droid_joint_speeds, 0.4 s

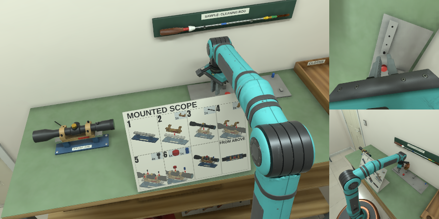R joints 2 8 95 0 77 60, 736 -26 918, 0 0 -100, 89 46 0, 17. Base. Camera -147 281 1757, 70 -6 -72, -15 -99 -7

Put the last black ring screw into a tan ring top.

[-0.01, 0.00, 0.00, 0.00, 0.00, 0.01, 0.85, 0.000, 0.000, 0.000]
